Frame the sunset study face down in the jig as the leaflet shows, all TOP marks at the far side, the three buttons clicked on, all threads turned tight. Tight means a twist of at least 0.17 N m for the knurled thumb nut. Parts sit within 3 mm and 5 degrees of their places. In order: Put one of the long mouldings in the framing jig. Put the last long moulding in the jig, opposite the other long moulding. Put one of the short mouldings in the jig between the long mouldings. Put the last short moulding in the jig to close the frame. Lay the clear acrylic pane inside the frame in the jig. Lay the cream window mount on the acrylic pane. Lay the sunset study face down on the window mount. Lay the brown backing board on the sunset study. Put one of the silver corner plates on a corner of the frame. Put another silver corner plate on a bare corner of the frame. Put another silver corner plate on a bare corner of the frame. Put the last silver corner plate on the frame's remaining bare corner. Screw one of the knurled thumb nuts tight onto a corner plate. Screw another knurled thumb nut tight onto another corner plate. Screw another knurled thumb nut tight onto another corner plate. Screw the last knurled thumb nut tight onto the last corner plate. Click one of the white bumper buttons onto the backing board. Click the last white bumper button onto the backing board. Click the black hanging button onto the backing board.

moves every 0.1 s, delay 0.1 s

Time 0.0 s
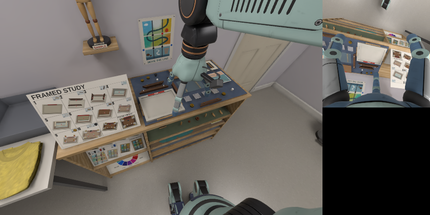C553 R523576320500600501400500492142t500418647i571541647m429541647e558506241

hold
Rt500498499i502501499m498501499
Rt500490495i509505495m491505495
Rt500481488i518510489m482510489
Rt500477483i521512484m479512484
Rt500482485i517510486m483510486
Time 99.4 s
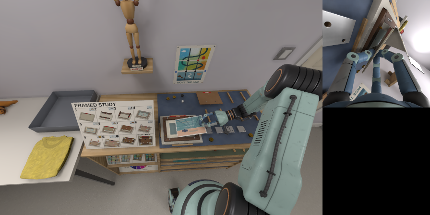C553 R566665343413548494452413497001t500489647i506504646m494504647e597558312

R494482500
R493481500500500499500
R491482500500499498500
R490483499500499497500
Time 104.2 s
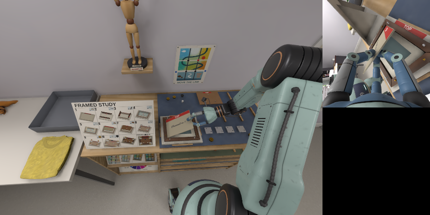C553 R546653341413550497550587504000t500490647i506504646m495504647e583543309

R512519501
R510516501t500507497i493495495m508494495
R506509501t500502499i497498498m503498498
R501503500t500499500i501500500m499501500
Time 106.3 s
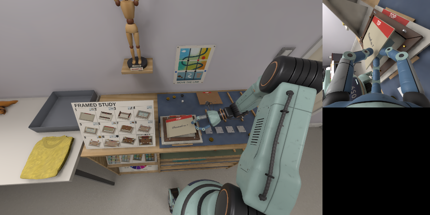C553 R555664342416553494553585505018t500483647i515509647m485509647e589552313

R503508500500500497500
R502508500500500497500
R502506500500500497500
R501504500500500497500
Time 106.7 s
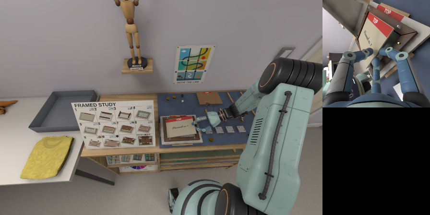C553 R557669342418557494557582505018t500483647i515509647m485509647e590554314

R501503500500500496500
R502502500500500496500
R503501500500500497500
R504500500500500497500
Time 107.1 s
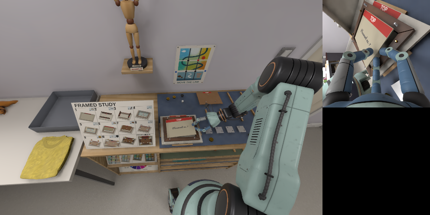C553 R558670342421561494561579505018t500483647i515509647m485509647e589553313

R504500500500500497500
R504500500
R503500501500500499500
R501500501
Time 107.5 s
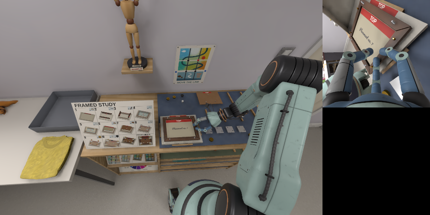C553 R560670342423564494563577505018t500483647i515509647m485509647e589551313

hold
hold
R500498500
R500495500
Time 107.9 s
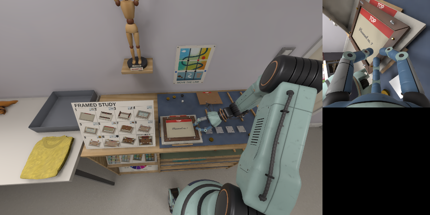C553 R560670342423564494564577505018t500483647i515509647m485509647e589551313

R500492499
R500490500
R501487502501500499500
R502486504t500494500i505503500m495502500
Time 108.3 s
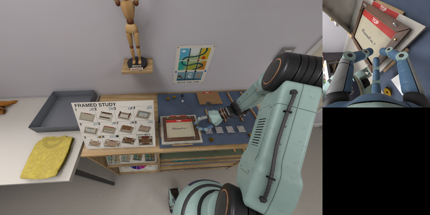C553 R560666342424564495564577505018t500483647i515509647m485509647e588549311

R504488508500500497500t500482500i515509500m485508500
R505491511500500496500t500472500i525514500m475514500
R506495514500500495500t500465500i531518500m469518500
R507498515500500494500t500463499i534519499m466520499
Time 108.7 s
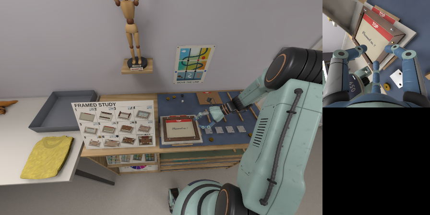C553 R562661346427568495568573505058t500462647i531518647m469518647e586545309

R508499518500500493500t500462499i535520499m465520499
R509500520501500493500t500469497i530517496m471517496
R510500522501500492500t500481496
R511500524500500491500t500491496
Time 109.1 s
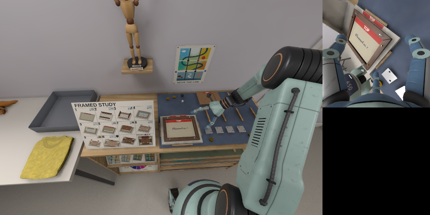C553 R566661354434575495575566506142t500417646i571541646m429541646e584544310

R512499525501500490500t500496498m497502498
R512499526501500490500
R512499526501500490500t500501500
R512500526501501489500t500501500
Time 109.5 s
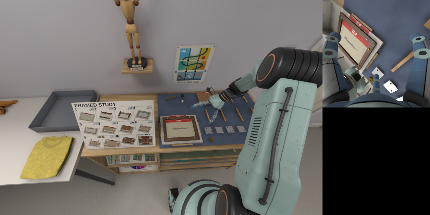C553 R571661366446584496584554506142t500411643i576544644m424544643e582546312

R512500526501501489500
R512500526501500490500
R512500526501500490500
R512500526501500490500
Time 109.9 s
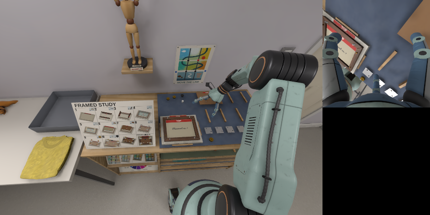C553 R577661377459591497591541507142t500412643i576544644m424544643e580549314

R512500525501500490500
R512500525501500490500
R512500526501500490500
R512500526501500490500
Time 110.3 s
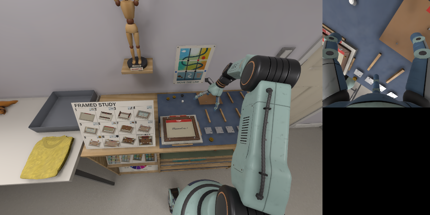C553 R583661389473596498596527507142t500412643i576544644m424544643e578554318

R511500525501500490500
R510500523501500490500
R510500521501500491500
R509500519501500493500
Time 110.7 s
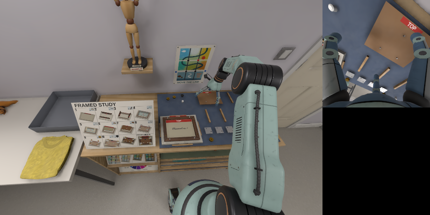C553 R588661399488599499599512507142t500412643i576544644m424544643e576562323

R507501516501500494500
R506502515501500494500
R506506512500500495500
R505509510500500496500
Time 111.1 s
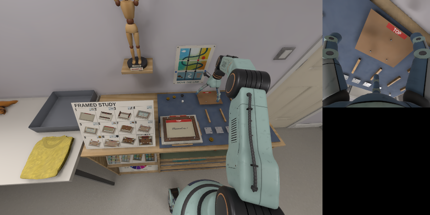C553 R592662407497600500600503507142t500412643i576544644m424544643e575572327

R503511506
R501510503501500498500
R501507502
R500505500
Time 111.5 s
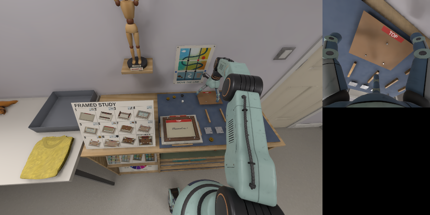C553 R593666409500600500600500507142t500412643i576544644m424544643e575576328

R500503500
hold
hold
R500511499
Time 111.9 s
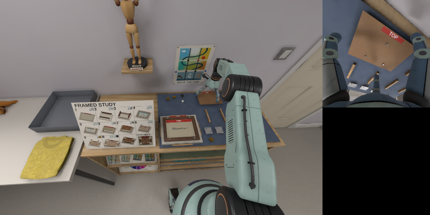C553 R593667409500600500600500507142t500412643i576544644m424544643e575577328

R501521499
R501524499
R501519500
R500512500
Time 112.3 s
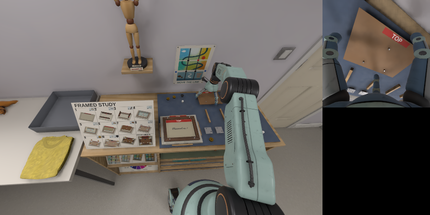C553 R593675408500600500600500507142t500412643i576544644m424544643e575581329

hold
hold
Rt500506504i493496503m504497503
Rt500512504m510494504
hold
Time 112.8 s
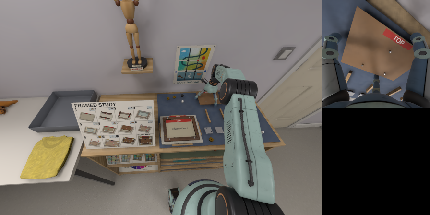C553 R593677408500600500600500507142t500413644i575543644m424544644e575583329

Ri496497501m503499502
Rt500495499i494497503m505498503
Rt500498500i489494504m511495504
Rt500500501i489494504m512494504
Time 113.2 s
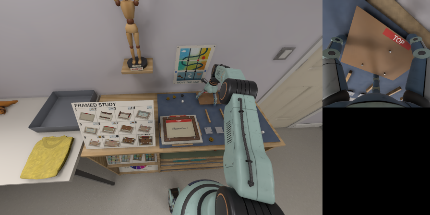C553 R593677409500600500600500507142t500419646i571539647m429540647e575582329

Rt500502501i489495504
Rm511496503
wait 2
R500492500
R499482499
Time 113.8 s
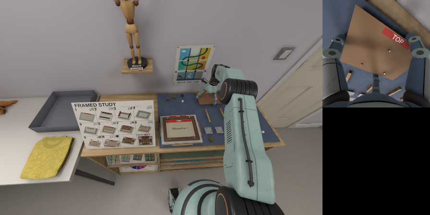C553 R593677408500600500600500507142t500420647i571538647m430538647e575582329

R494470494
R487466487
R477476476
R468489465499501500500
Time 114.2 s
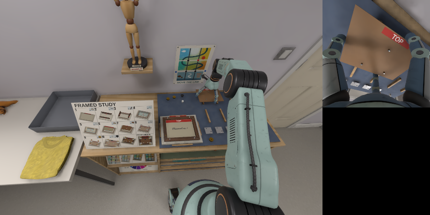C553 R589665404500600501600500507142t500420647i571537647m430538647e573570326

R460496457
R455499453
R454500451
R454500450
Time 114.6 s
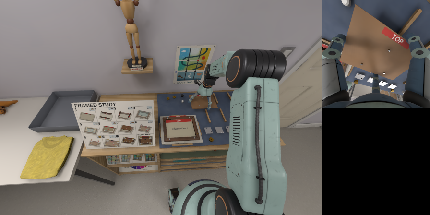C553 R571663385500600501600500506142t500420647i570537647m430538647e565549318

R454500450
R454500450i489498503
R454499450m511498503
R454499451
